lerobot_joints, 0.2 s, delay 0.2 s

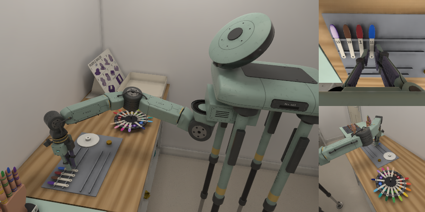R joints 16 101 -100 64 -69 92 48, 813 175 46, -15 0 -99, -2 -100 0, 17. Torso joints 618. Base. Camera 358 928 853, 7 -86 -50, -99 -12 7
{"j1.pos": 15.8, "j2.pos": 101.4, "j3.pos": -99.7, "j4.pos": 63.7, "j5.pos": -69.4, "j6.pos": 92.3, "j7.pos": 47.9, "grip.pos": 14, "t1.pos": 617.7, "forward.pos": 0.0, "left.pos": 0.0, "turn_left.pos": 0.0}

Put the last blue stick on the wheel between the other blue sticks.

{"j1.pos": 16.0, "j2.pos": 101.1, "j3.pos": -99.8, "j4.pos": 64.1, "j5.pos": -69.7, "j6.pos": 91.7, "j7.pos": 47.9, "grip.pos": 14, "t1.pos": 617.6, "forward.pos": -0.1, "left.pos": -0.2, "turn_left.pos": 0.0}
